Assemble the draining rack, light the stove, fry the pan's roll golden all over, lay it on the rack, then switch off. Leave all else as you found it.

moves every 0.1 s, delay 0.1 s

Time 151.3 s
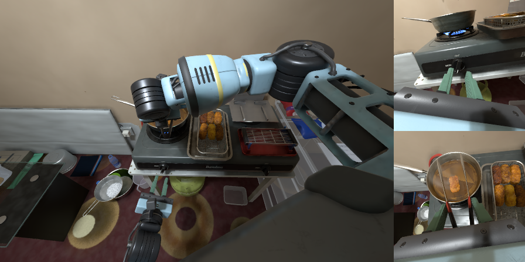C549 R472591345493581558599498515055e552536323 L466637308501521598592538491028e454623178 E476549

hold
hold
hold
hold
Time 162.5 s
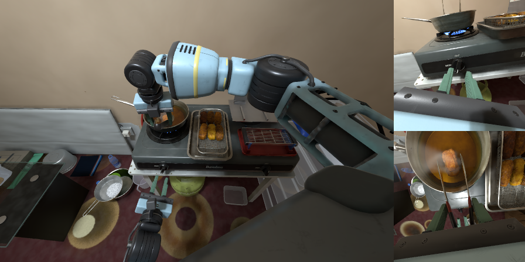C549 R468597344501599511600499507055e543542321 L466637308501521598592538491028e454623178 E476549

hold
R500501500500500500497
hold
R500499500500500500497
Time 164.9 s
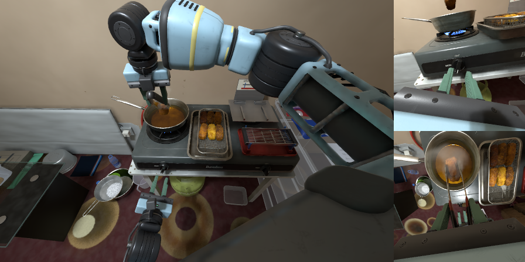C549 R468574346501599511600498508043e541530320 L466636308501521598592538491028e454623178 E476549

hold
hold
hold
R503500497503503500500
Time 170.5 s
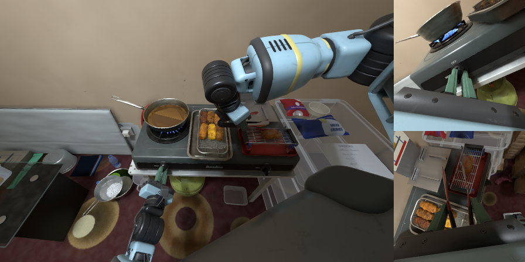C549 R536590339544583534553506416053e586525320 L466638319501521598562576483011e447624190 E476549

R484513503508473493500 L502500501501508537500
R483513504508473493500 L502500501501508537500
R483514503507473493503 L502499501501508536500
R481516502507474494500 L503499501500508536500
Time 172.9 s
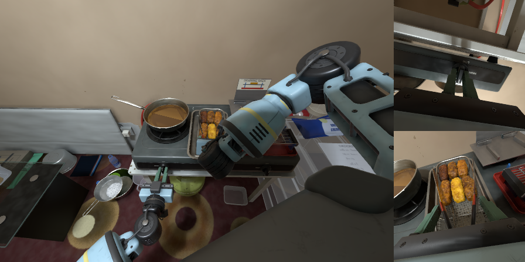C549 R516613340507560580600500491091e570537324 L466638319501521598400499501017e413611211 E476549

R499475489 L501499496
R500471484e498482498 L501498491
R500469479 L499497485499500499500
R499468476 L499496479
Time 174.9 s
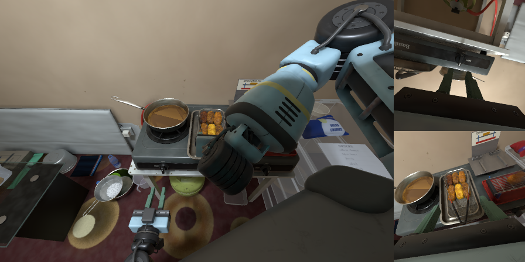C549 R516589323506560580600500492091e567522322 L466634296501521598400500501028e406610195 E476549

hold
hold
hold
hold
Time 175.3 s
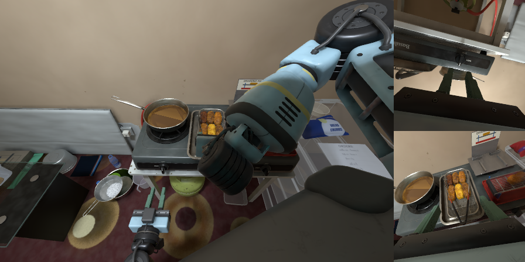C549 R516589323506560580600500492091e567522322 L466634296501521598400500501028e406610195 E476549

hold
hold
hold
hold
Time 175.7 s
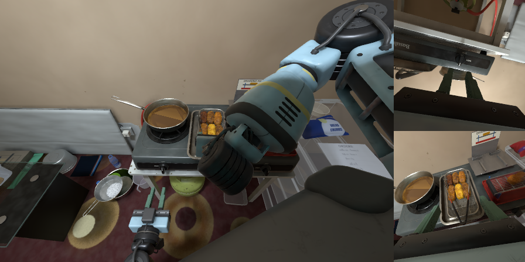C549 R516589323506560580600500492091e567522322 L466634296501521598400500501028e406610195 E476549

done
